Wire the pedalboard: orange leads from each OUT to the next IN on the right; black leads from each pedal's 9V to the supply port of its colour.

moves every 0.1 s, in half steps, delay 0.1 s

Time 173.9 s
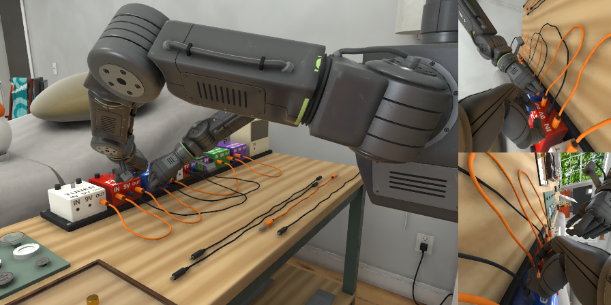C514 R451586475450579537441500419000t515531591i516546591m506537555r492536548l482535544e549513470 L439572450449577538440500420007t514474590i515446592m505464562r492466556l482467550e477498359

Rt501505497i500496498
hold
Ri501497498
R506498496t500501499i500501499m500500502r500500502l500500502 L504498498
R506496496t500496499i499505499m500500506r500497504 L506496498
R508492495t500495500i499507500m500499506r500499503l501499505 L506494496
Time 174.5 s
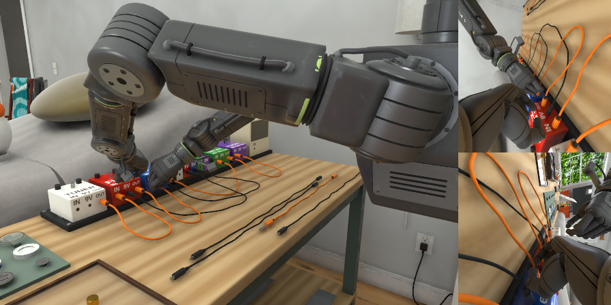C514 R451586474450579537441500419000t514531591i516547592m506537556r492536550l482534545e550513471 L439571450449577539440500420007t514474590i515446592m505464562r492466556l482467550e477498359

R508486497502500506500t500494500 L506494496506500502500
R510478501503500516500t500497500m499500502r500500502 L504498496515500507500
R515468507502506526500m499501502 L506500494523496510500
R525460514502514530500r500500502l500500501 L509498493527486512500
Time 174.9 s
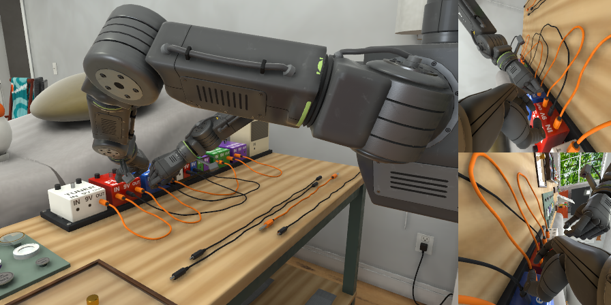C514 R452584474447576537441498419007t514525590i515553592m505536561r492534553l482533549e551512473 L439571449447574542440503420007t514474590i515446592m505464562r492466556l482467550e476499357

R533456517500524526500r500500502 L511496489525474508500
R538460521498532520500 L513494489520464504500
R540466523497538514500 L513494489514458499500
R544474528493542508500e536486529 L513496491510454497500
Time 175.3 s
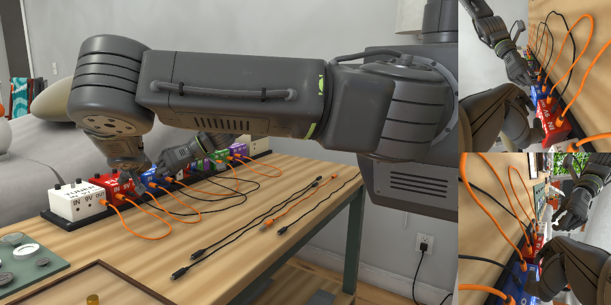C514 R457577477442568545431490428007t514525590i515554592m505537562r492534556l482533550e561513484 L441570448438566543452511413007t514474590i515446592m505464562r492466556l482467550e473508346

R550478534494544506500e528480522 L513496491507452492500
R553482538492546501500e527474518 L513498491505452492500
R559484543492544499500 L515498489503452490500
R565486547492544497500 L517500489501452490500
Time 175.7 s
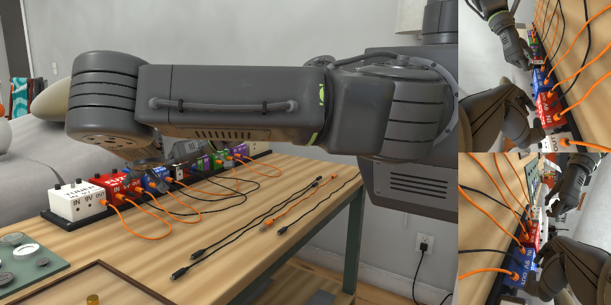C514 R465574483453569556416485448007t514525590i515554592m505537562r492534556l482533550e567510489 L442570446431567528477516404007t514474590i515446592m505464562r492466556l482467550e473512344

R568488551492544495500 L517500487499452490500
R574492556492544493500 L515500487497452490500
R578494560493544491500 L517502485495452490500
R583496565493544489500 L517504483493452489500
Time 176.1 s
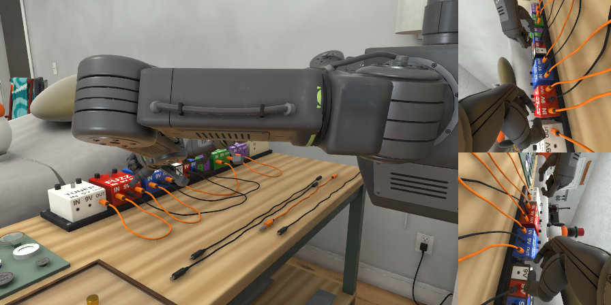C514 R477572491469572562406485471007t514525590i515554592m505537562r492534556l482533550e573507492 L444571443431572508505516401007t514474590i515446592m505464562r492466556l482467550e473513347

R589498569493546489500 L518504481491454489500e505492544
R595500574495544490500e554504526 L518504481491454491500e504492548
R600502578495544490500e560510529 L518506479491452491500e509494545
R604506580497544488500e562510527 L520506479490452493500e509500545
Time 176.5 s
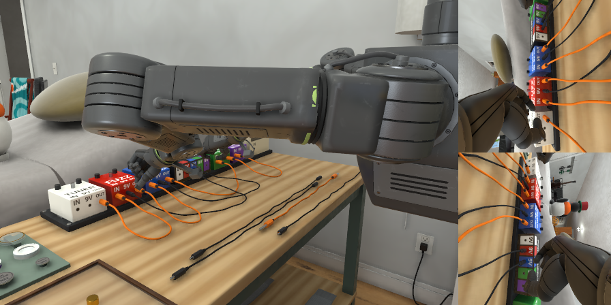C514 R492572503489576564401489496007t514525590i515554592m505537562r492534556l482533550e582504496 L447572440436576487532511406007t514474590i515446592m505464562r492466556l482467550e474512353

R608508583497544488500e562502523 L520508477490454493500e511498545
R608508583497542490500e567512521 L520510477492456493500e510490549
R608510585499540492500e573520522 L520512475492458495500e514482551
R608512585499538492500 L520512475494458496500e516474553
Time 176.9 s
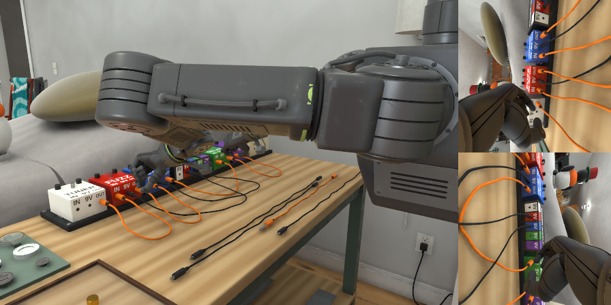C514 R507573515507577563402495517007t514525590i515554592m505537562r492534556l482533550e593506501 L450573436444577470553505415007t514474590i515446592m505464562r492466556l482467550e475511360

R610512585501536492500 L520512475494460496500e522458558
R610512583500536494500 L520510475496462498500e527448562
R606512579500534496500 L518510475496464498500e529450560
R597510572500530498500 L516508475496468500500e530456554
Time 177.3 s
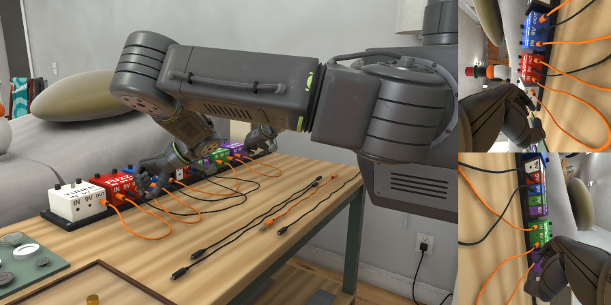C514 R526576529523577559407499537007t514525590i515554592m505537562r492534556l482533550e606509503 L453576432454577456571502429007t514474590i515446592m505464562r492466556l482467550e478505368

R580508560500524498500 L514508479498472500500e525468542
R561506545500518498500 L509506485498480500500e520478532
R538502527500512498500 L507504489500488500500e512488521
R521500514 L503502492500494500500
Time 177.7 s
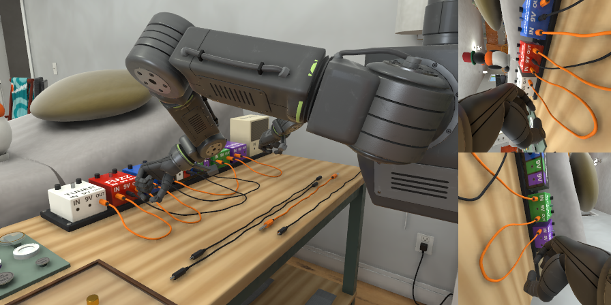C514 R541577540533577555414500551007t514525590i515554592m505537562r492534556l482533550e615510504 L456577428463576448582501443007t514474590i515446592m505464562r492466556l482467550e482499376

hold
hold
hold
B499500500
B492500500
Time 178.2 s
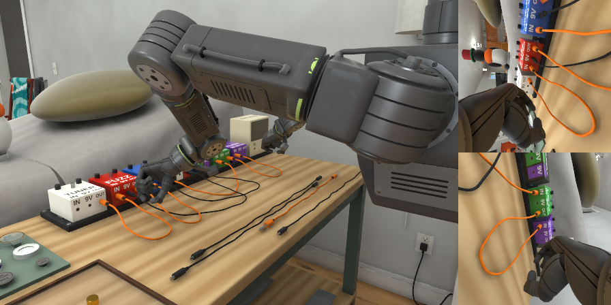C514 R543578541534577554415500553007t514525590i515554592m505537562r492534556l482533550e616510504 L456578428464577447583501444007t514474590i515446592m505464562r492466556l482467550e483498377

R500498496 B478499500
B462498500
R509492493502500502500 B449498500
B442498500
